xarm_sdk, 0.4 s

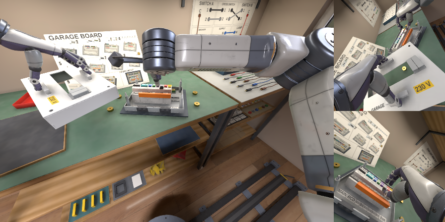R 554 21 134, 39 0 -92, 92 1 39, 20, tips 15 30 124, 24 64 125, 6 64 125, -10 40 66, -21 39 59. L 482 308 177, 2 -3 -100, -75 66 -3, 96, tips 14 22 118, 21 -115 119, 4 -115 121, -12 -115 117, -27 -103 103. Base. Head -2 41. Camera 134 -2 336, 75 -3 -66, -4 -100 0
right.set_servo_cartesian([554.4, 20.8, 133.8, 157.3, 0.1, 90.6])
right.set_gripper_position(175)
right.move_thumb(14.5, 29.7, 124.1)
right.move_index(23.6, 64.4, 125.4)
right.move_middle(6.1, 64.4, 125.2)
right.move_ring(-9.7, 40.1, 65.8)
right.move_little(-21.3, 39.1, 59.5)
left.set_servo_cartesian([482.4, 308.4, 176.8, -178.0, -0.2, -131.4])
left.set_gripper_position(850)
left.move_thumb(14.3, 22.4, 117.6)
left.move_index(21.2, -114.9, 119.3)
left.move_middle(4.0, -115.1, 120.8)
left.move_ring(-12.4, -115.2, 117.4)
left.move_little(-27.3, -102.9, 103.0)
base.move(0.0, 0.0, 0.0)
head.move(-2.1, 41.2)

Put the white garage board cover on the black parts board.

right.set_servo_cartesian([545.1, 36.1, 112.0, 154.1, 0.0, 84.4])
right.move_index(23.3, 64.2, 125.0)
right.move_middle(6.2, 64.4, 124.6)
right.move_ring(-9.7, 40.2, 65.9)
right.move_little(-21.1, 39.1, 59.5)
left.set_servo_cartesian([444.0, 399.1, 176.1, -178.6, -0.1, -143.1])
left.move_thumb(11.3, 2.4, 123.6)
left.move_index(21.2, -96.9, 125.2)
left.move_middle(5.0, -103.1, 123.9)
left.move_ring(-11.4, -105.2, 120.4)
left.move_little(-28.0, -105.3, 101.0)
